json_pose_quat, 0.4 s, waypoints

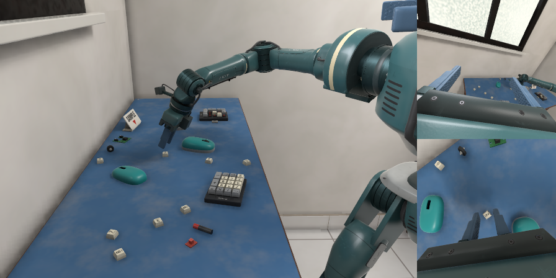R 427 -561 48, 27 -32 -91, -76 -65 0, 30. L 428 96 431, 62 -78 -7, -78 -62 3, 110. Base. Camera 782 311 444, -46 -80 -38, -86 51 0
{"right": {"position": [0.427, -0.561, 0.048], "rotation": [0.091, 0.885, -0.411, 0.197], "gripper": 0.030}, "left": {"position": [0.428, 0.096, 0.431], "rotation": [0.307, 0.664, -0.307, 0.609], "gripper": 0.110}, "base": [0.000, 0.000, 0.000]}

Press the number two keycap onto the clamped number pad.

{"right": {"position": [0.428, -0.563, 0.039], "rotation": [0.141, 0.747, -0.627, 0.169], "gripper": 0.027}}
